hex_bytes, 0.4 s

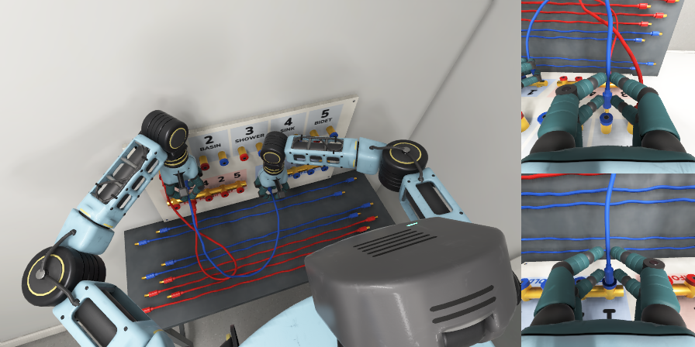R 41 822 510, 0 100 1, -96 0 -28, 8, tips 19 -13 130, 19 11 130, -19 15 130, -19 -13 130. L -185 656 412, 0 100 1, -95 0 -32, 2, tips 19 9 132, 19 -9 132, -19 -13 131, -19 10 130. Base. Camera 970, 1 82 58, 100 -1 0

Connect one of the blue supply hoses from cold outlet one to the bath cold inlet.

AB37E370A8028147E3BEC8007F280C80080B8098008218068007F280A800800800800800800FEC800800800800800800800800800800800800800800800
